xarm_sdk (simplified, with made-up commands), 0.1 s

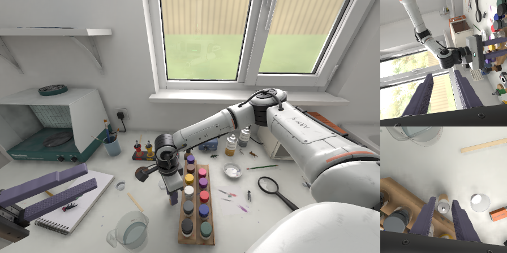R 432 -166 47, 0 0 -100, 99 -12 0, 36. L 430 27 316, 1 -100 0, 9 0 -100, 45. Base. Head -35 34. Camera 143 -51 581, 68 -47 -56, -57 -82 0
right.set_servo_cartesian([431.5, -166.3, 46.6, 179.7, 0.0, 82.8])
right.set_gripper_position(236)
left.set_servo_cartesian([429.7, 26.8, 315.6, -90.0, 5.2, -179.5])
left.set_gripper_position(302)
base.move(0.0, 0.0, 0.0)
head.move(-34.9, 34.0)

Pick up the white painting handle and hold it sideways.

right.set_servo_cartesian([431.3, -166.3, 46.7, 179.7, 0.0, 82.8])
right.set_gripper_position(0)
